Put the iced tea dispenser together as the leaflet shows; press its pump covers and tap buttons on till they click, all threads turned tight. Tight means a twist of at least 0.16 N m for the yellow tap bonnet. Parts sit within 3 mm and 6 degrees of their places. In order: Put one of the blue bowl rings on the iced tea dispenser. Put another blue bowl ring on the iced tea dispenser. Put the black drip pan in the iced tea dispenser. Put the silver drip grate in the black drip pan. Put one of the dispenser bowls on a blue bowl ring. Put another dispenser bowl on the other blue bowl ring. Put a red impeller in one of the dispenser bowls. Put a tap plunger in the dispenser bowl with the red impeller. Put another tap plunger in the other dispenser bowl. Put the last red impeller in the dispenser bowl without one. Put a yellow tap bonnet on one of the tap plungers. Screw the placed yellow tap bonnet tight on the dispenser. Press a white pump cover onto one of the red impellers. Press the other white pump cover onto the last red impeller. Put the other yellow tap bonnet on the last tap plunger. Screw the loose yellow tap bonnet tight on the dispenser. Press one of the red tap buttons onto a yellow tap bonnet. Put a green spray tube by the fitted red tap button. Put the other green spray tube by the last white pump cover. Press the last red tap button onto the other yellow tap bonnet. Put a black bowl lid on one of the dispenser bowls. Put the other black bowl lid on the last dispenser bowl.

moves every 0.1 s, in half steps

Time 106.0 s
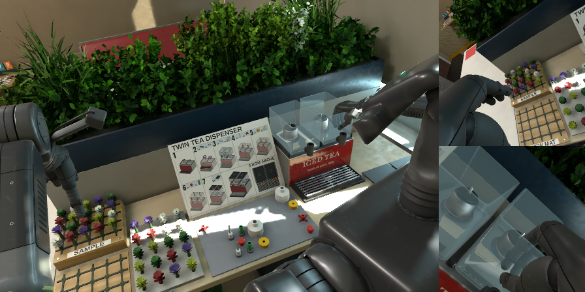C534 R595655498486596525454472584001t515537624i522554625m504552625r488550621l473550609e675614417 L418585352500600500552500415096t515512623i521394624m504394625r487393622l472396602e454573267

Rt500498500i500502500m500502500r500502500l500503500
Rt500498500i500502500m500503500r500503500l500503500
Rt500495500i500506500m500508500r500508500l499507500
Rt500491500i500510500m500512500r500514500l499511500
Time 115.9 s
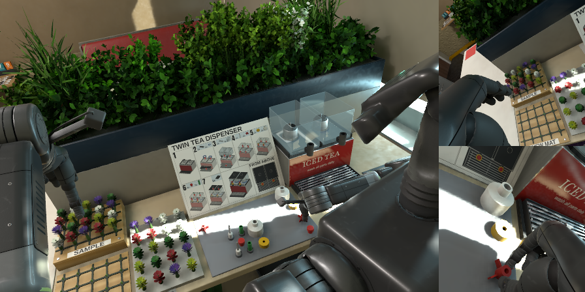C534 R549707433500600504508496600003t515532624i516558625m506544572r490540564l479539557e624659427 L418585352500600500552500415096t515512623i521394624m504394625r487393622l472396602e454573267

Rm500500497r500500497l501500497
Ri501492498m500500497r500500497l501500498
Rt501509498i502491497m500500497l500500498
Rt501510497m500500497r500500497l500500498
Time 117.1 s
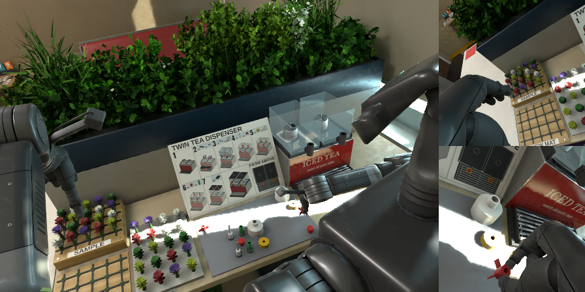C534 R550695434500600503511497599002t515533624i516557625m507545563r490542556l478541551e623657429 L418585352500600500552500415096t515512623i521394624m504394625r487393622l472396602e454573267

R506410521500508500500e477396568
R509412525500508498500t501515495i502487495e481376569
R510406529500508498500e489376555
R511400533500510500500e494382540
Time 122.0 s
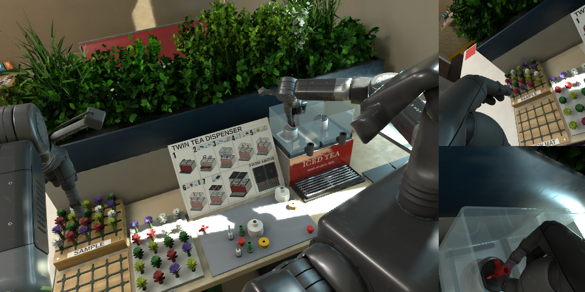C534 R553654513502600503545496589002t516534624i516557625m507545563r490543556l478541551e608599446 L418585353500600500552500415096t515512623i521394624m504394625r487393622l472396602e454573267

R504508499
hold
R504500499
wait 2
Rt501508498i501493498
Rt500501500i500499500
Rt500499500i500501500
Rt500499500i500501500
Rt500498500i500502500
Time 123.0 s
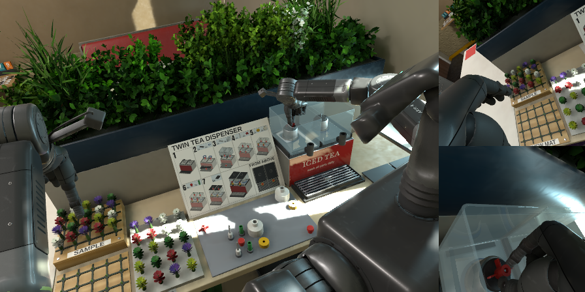C534 R553655513502600503545496589005t515532625i516559626m507545563r490543556l478541551e608600446 L418585353500600500552500415096t515512623i521394624m504394625r487393622l472396602e454573267

Rt500498500i500502500
Rt500493499i499508499m500500502r500499502l500499501
Rt500495500i499507500m500498507r500498506l501498506
Rt500497500m500499505r500499504l500499504
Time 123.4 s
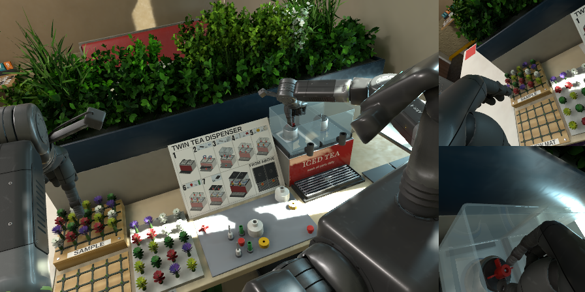C534 R553655513502600503545496589013t515527624i515565625m507544565r490542558l478540552e608600446 L418585353500600500552500415096t515512623i521394624m504394625r487393622l472396602e454573267

Rm500499507r500497504l500499503
Rm500500505r500498504l500500502
Rm500500505
hold
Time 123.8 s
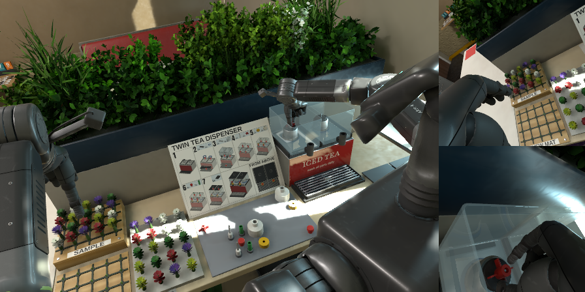C534 R553655513502600503545496589013t515526624i515567626m507543573r490539564l478540557e608600446 L418585353500600500552500415096t515512623i521394624m504394625r487393622l472396602e454573267

Rr500500502l501500502
Rr500501502
hold
Rl500500501
R502496500
R502480500
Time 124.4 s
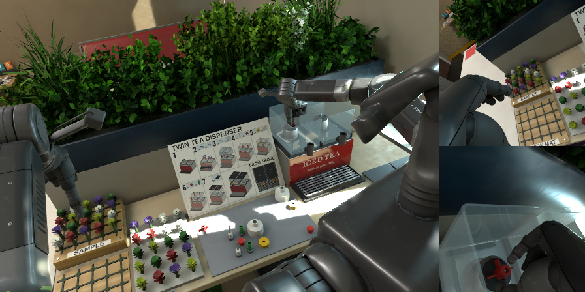C534 R553655513502600503545496589014t515527624i515567626m507543574r490540566l478539559e608600446 L418585353500600500552500415096t515512623i521394624m504394625r487393622l472396602e454573267

R502458498t500502500i500498500e498478498
R500436492500498500500e505464495
R496422478500494500500e509456494
R485418458500492500500
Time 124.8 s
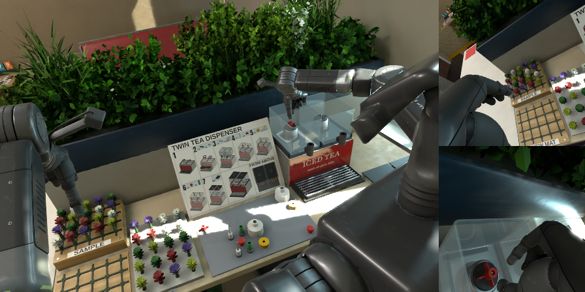C534 R552644512502600503543496590011t515528624i515566626m507544574r490540566l478539559e608594445 L418585353500600500552500415096t515512623i521394624m504394625r487393622l472396602e454573267

R473424438500490500500
R460440422500488500500
R449458410500486500500
R440478404498488500500
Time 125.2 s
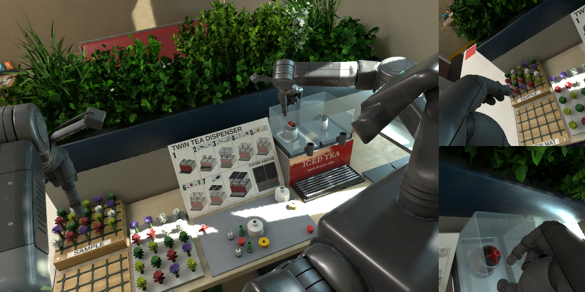C534 R543632495501600504535496594011t515528624i515566626m507544574r490540566l478539559e609588444 L418585352500600500552500415096t515512623i521394624m504394625r487393622l472396602e454573267

R438494404498488500500e470484494
R436508405498488500500e464486493
R436518407498488500500
R436526407498488500500
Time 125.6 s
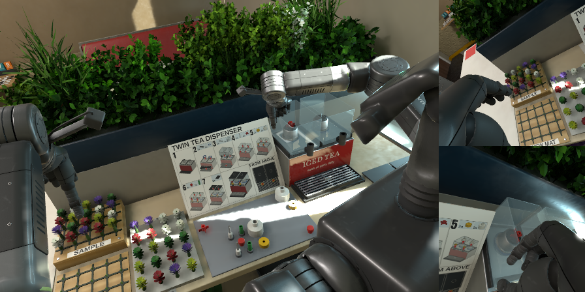C534 R529634476501600503527497596011t515528624i515566626m507544574r490540566l478539559e602585443 L418585352500600500552500415096t515512623i521394624m504394625r487393622l472396602e454573267

R437534411498486500500
R437540413498486500500
R436544415498488500500e438512488
R438548417500488500500
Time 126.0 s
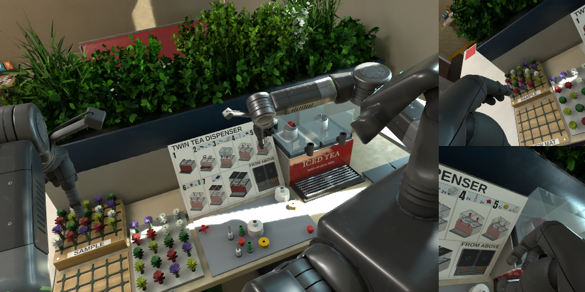C534 R516642459501600503518497598011t515528624i515566626m507544574r490540566l478539559e591588442 L418585353500600500552500415096t515512623i521394624m504394625r487393622l472396602e454573267

R439550419500488500500
R439556421498488500500
R439558423498488502500
R442564424498486502500e433530473
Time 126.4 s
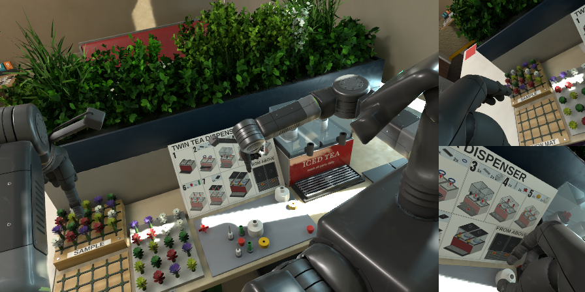C534 R503654443501600502510498599011t515528624i515566626m507544574r490540566l478539559e578594438 L418585352500600500552500415096t515512623i521394624m504394625r487393622l472396602e454573267

R442566426498486502500e430532469
R444568428500488500500
R445572430500488500500e438560464
R446578433500488500500e441586461
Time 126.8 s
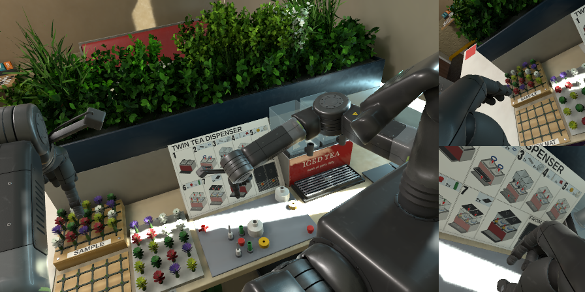C534 R491668428501600502501498600011t515528624i515566626m507544574r490540566l478539559e564602431 L418585352500600500552500415096t515512623i521394624m504394625r487393622l472396602e454573267

R449580439498488502500e453604461
R459580449498488502500e468606462
R470576461500490502500e480596463
R485564477500494502500e490578471
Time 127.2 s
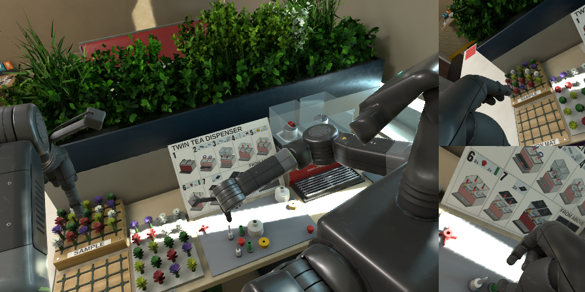C534 R483684419500600502494498600011t515528624i515566626m507544574r490540566l478539559e557622424 L418585352500600500552500415096t515512623i521394624m504394625r487393622l472396602e454573267

R494546489500496502500e500560480
R502524500e502536489
R502508502
R502500502500500500500
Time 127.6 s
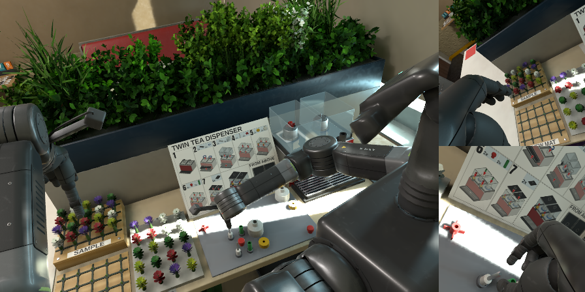C534 R482689418500600502493498600011t515528624i515566626m507544574r490540566l478539559e558631422 L418585352500600500552500415096t515512623i521394624m504394625r487393622l472396602e454573267

R502498500
hold
R504502499
R504514501
R504524501
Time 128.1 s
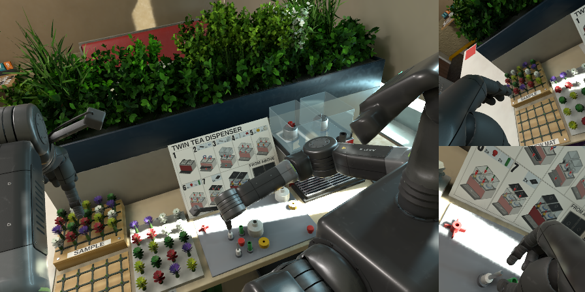C534 R483691418500600502493498600011t515528624i515566626m507544574r490540566l478539559e558631421 L418585352500600500552500415096t515512623i521394624m504394625r487393622l472396602e454573267

R502530502e504530489
R502528502e503536487
R504526499
R502518500
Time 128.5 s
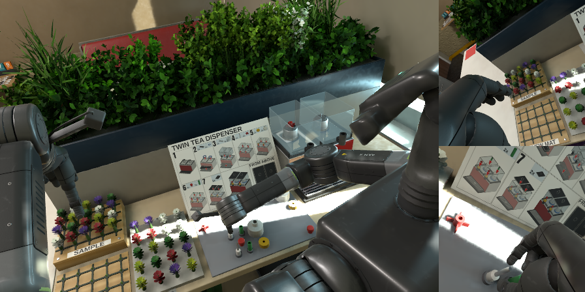C534 R483697418500600501493499600011t515528624i515566626m507544574r490540566l478539559e559637420 L418585352500600500552500415096t515512623i521394624m504394625r487393622l472396602e454573267

hold
hold
hold
Rt500505500i501493500
R502498502
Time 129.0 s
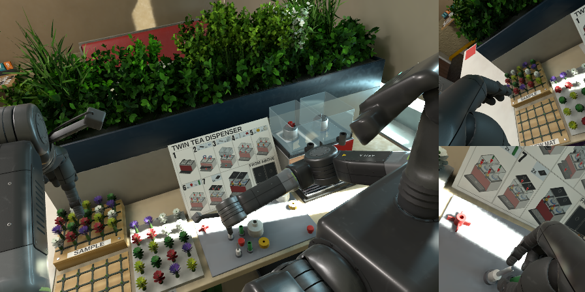C534 R483697418500600502492498600007t515531624i515562626m507544574r490540566l478539559e559638419 L418585352500600500552500415096t515512623i521394624m504394625r487393622l472396602e454573267

Ri501493500
Rt500505500i501493500
Ri501493500
Rt500504500i501493499
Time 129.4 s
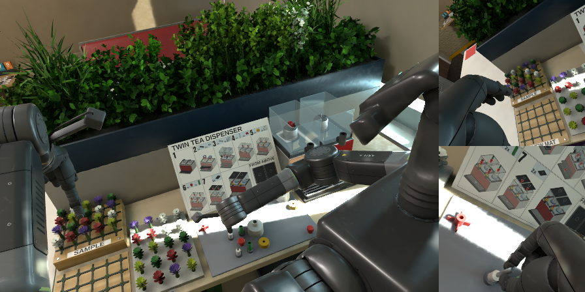C534 R483697419500600502493498600000t515535625i516556627m507544574r490540566l478539559e559638419 L418585352500600500552500415096t515512623i521394624m504394625r487393622l472396602e454573267

Ri500496499
Rt500505498i500494498
Rt500510497i501490497m500500497r500500497l501500498
hold
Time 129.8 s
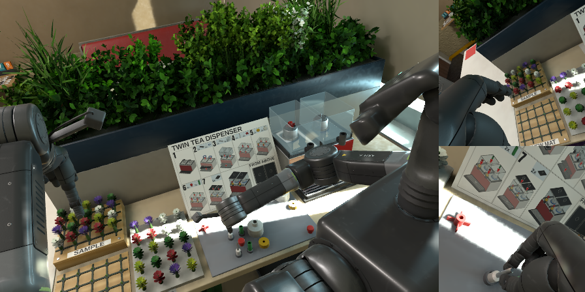C534 R483697419500600502493498600000t515536624i516554626m507544573r490540566l478539559e559638419 L418585352500600500552500415096t515512623i521394624m504394625r487393622l472396602e454573267

Rt501510497i502489496m500500497r500500497l501501497
R504488499t501509497i501491497m500500497r500500497
R504468501500502500500t501506498i501495498m500500497r500500497l500500498
R509442506500508500500t501505499m500500497l500500498
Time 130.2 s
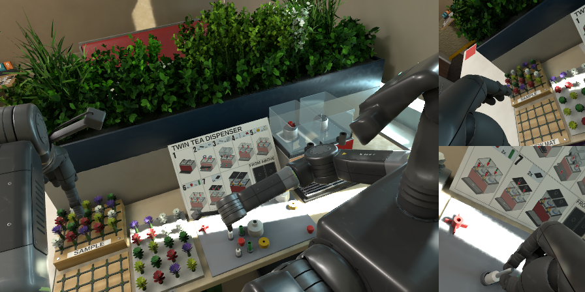C534 R483694419500600502494498600000t515536624i516553626m507544569r490540561l479540555e559637420 L418585352500600500552500415096t515512623i521394624m504394625r487393622l472396602e454573267

R521422514500520500500r500501498
R538410525500530502500e505452525
R554408536500534500500e514426540
R566414546500536500500t501507498i501493498e526410548
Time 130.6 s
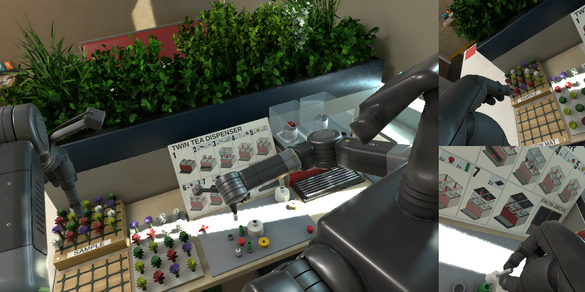C534 R491677424500600502513498599000t515536625i516553626m507544567r490541560l479540554e561627425 L418585352500600500552500415096t515512623i521394624m504394625r487393622l472396602e454573267

R576420552500536498500t501508498e532402547
R581424555500536498500t501509497i501491497m500500499r500501499l500500499e544400544
R583428557500538498500i502490497m500501498r500501498l500501499e546400538
R585432558500538500500t501509497l500501498e553398532
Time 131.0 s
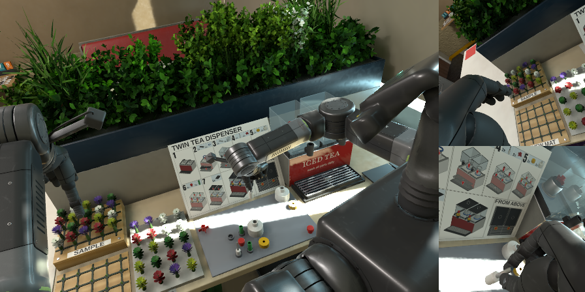C534 R506662435500600502538498593000t515537624i516554626m507544566r490542559l478541553e569608435 L418585353500600500552500415096t515512623i521394624m504394625r487393622l472396602e454573267

R586438560500538500500i502489496m500501497r500501498e556402523
R588440562500538498500r500501498l500501498e560400516
R590446561498536498500e561404508
R591448565500536498500e562410502
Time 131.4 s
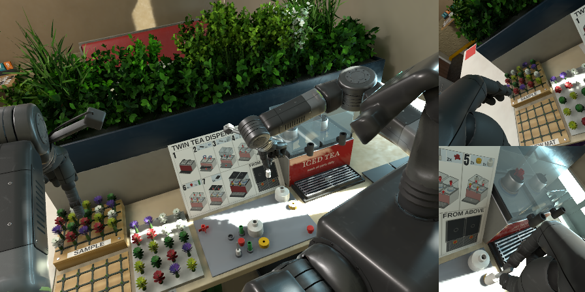C534 R523651447501600502560498580000t515536624i517553626m507545564r490543557l478542551e582589439 L418585353500600500552500415096t515512623i521394624m504394625r487393622l472396602e454573267

R591452565500536500500e562416496
R591454565500538500500e560434496
R593458567500538500500t501508497i501491497e564460501
R594466569500536498500t501507498i501492498e565484507
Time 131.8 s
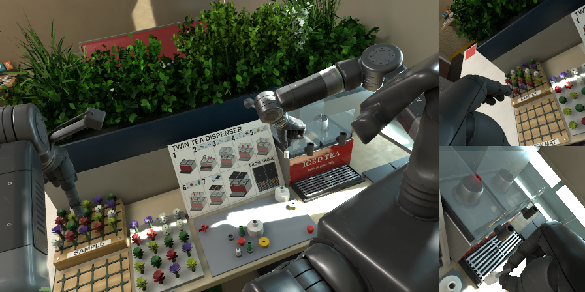C534 R541643460501600502578498562000t515537624i516553626m507545563r490543556l478542551e595576438 L418585352500600500552500415096t515512623i521394624m504394625r487393622l472396602e454573267

R594472571500536498500t501505499i501495499m500500501r500500501l501499501e563496510
R592480573500536500500m500499503r500499502l501499502e559500508
R586490570500534500500i501494498r500499503l501499503
R574504561500530500500t500506498m500499503
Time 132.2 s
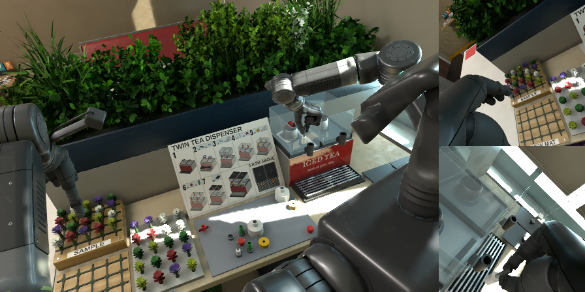C534 R557640472501600501590499544000t516535625i517553626m507544566r490542558l479541553e607576440 L418585353500600500552500415096t515512623i521394624m504394625r487393622l472396602e454573267

R554512546500522500500
R535520530502514498500
R517526515502508498500
R507522505
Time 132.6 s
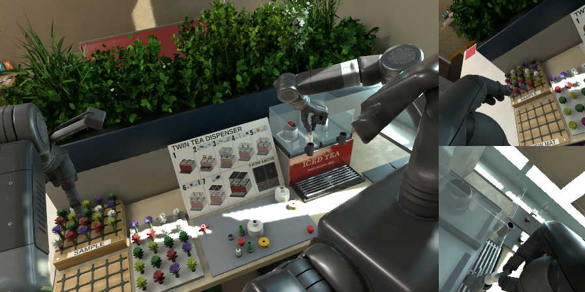C534 R565643479502600501594498534000t516534625i517551625m507544567r490542560l479541554e610579442 L418585352500600500552500415096t515512623i521394624m504394625r487393622l472396602e454573267

hold
hold
hold
R502500500500500502500
R504500497
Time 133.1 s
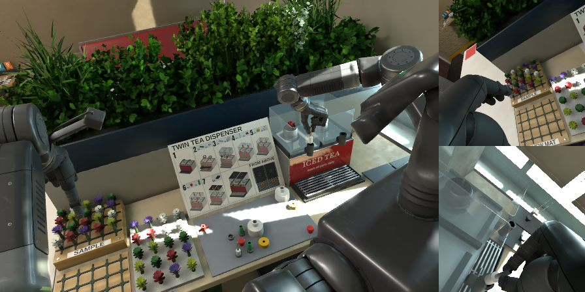C534 R565645479502600501594498533000t516534625i517551625m507544567r490542560l479541554e610580442 L418585352500600500552500415096t515512623i521394624m504394625r487393622l472396602e454573267

R505500497499500504500
R505504497
R504508499
R504510499
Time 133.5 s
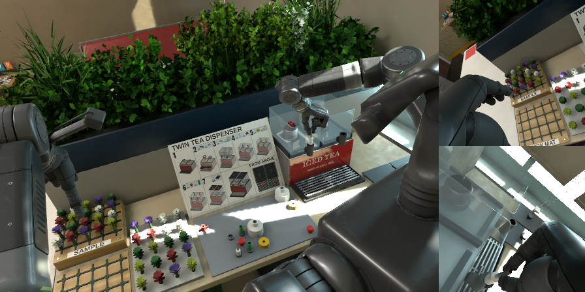C534 R565646478500600500594500533000t516534625i517551625m507544567r490542560l479541554e612580442 L418585352500600500552500415096t515512623i521394624m504394625r487393622l472396602e454573267

R502506500
R502506500
R502508500
R502510502
